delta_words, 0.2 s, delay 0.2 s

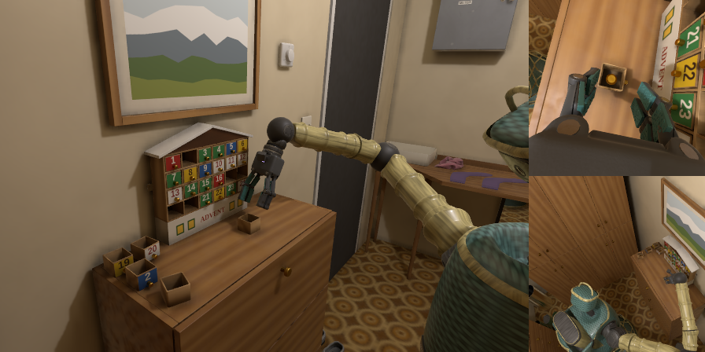R -18 381 911, -33 87 -38, -76 0 65, 64. Camera 468, 1 32 95, 100 -3 0

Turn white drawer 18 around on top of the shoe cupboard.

R right 5 down 1 away 4 ccw 5
